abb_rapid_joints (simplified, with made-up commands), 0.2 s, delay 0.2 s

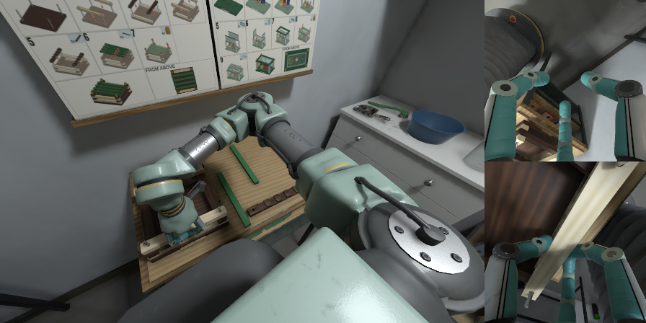R joints 87 18 -97 126 -133 105 81, 352 -31 217, 4 -2 -100, -99 11 -4, 20, tips 0 -28 146, 8 11 141, -8 11 141. L joints 122 88 -116 134 133 -114 -23, 301 403 297, 0 -1 -100, 29 96 0, 49, tips 0 33 147, 28 -17 146, -28 -16 147. Torso joints 429. Base. Head -34 46. Camera 92 -43 716, 57 -40 -72, -57 -82 0
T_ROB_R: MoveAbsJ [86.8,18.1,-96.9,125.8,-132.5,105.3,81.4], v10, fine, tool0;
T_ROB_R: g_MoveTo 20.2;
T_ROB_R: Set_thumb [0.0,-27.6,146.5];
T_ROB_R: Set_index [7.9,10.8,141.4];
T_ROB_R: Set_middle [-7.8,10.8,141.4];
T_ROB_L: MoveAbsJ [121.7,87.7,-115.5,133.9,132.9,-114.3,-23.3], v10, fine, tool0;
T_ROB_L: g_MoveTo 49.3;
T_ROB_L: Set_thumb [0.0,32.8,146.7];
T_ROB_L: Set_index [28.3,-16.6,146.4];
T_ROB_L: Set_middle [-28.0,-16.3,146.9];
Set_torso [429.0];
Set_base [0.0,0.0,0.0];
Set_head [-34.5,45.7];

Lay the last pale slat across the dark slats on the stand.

T_ROB_R: MoveAbsJ [86.0,18.2,-97.7,125.6,-133.6,104.7,81.6], v20, fine, tool0;
T_ROB_R: g_MoveTo 5.4;
T_ROB_R: Set_thumb [0.0,-22.6,144.9];
T_ROB_R: Set_index [6.9,8.3,140.9];
T_ROB_R: Set_middle [-6.3,8.3,140.4];
T_ROB_L: MoveAbsJ [121.7,87.6,-115.6,133.9,132.9,-114.3,-23.3], v10, fine, tool0;
T_ROB_L: g_MoveTo 49.2;
T_ROB_L: Set_thumb [0.0,33.4,146.9];
T_ROB_L: Set_index [28.2,-16.8,147.0];
T_ROB_L: Set_middle [-28.2,-16.6,147.0];
Set_base [0.1,0.0,0.0];
Set_head [-34.4,45.7];
